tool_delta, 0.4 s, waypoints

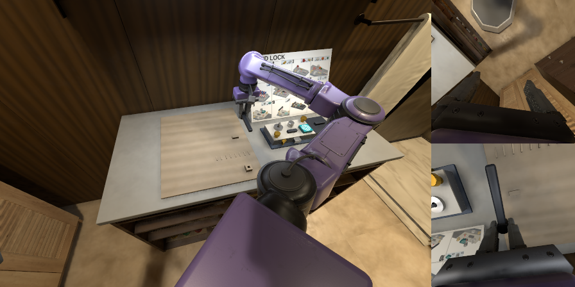R 119 447 555, 0 100 1, -98 0 -21, 23. L -400 320 -14, 0 100 0, -60 0 -80, 94. Base. Head -53 49. Camera 549, 0 76 65, 100 0 0

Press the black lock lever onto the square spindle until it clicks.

R547377490500501499477 L500500501500500500500 B500500500 E502500
